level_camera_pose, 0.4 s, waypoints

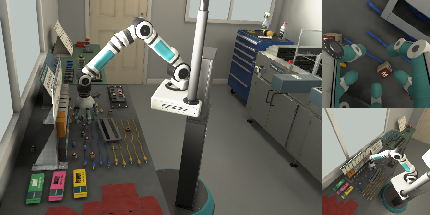R -361 833 1546, 1 100 7, -6 7 -100, 62, tips 0 -39 147, 37 -12 146, 23 31 147, -23 31 147, -38 -12 146. Base. Camera 883, 4 42 90, 100 -8 0
R410708636501600507494507400062t500500500i500500500m500500500r500500500l500500500 B500500500

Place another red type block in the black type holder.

R410710636500600507494507400057t500504500i497501500m497496499r502497500l503500500
